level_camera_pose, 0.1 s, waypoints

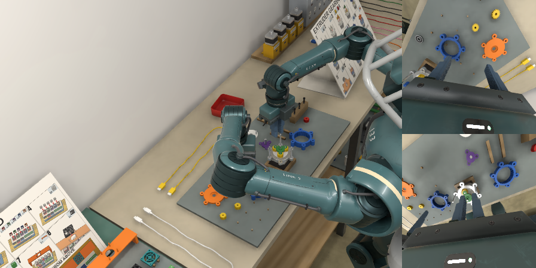R 134 1052 1131, 0 100 0, 76 0 65, 15. L 1 1081 1011, 0 100 1, -99 0 11, 78. Base. Camera 1193, -7 68 73, 99 10 0
R533763533500600500576500565015 L500770503500600501401500511078 B500500500

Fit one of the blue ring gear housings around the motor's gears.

R529763548500600500600500509055 L502770503500600501401500515078
